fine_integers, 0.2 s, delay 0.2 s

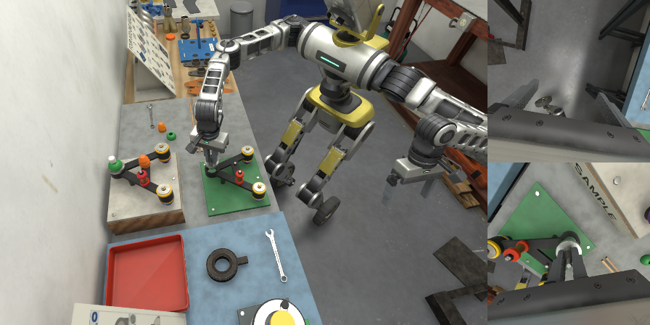R 573 -78 119, -1 0 -100, 50 -87 0, 13. L 303 434 208, 13 22 -97, 87 -50 0, 110. Base. Camera 915 416 836, -45 -45 -78, -73 68 3
57324,-7761,11938,-30350,-8048,149,1312,30314,43413,20781,-25922,-14952,-3371,11000,0,0,0

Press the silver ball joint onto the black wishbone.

57472,-7765,11885,-30371,-8052,67,17,30279,43402,20802,-25927,-14959,-3373,11000,26,-2,-1
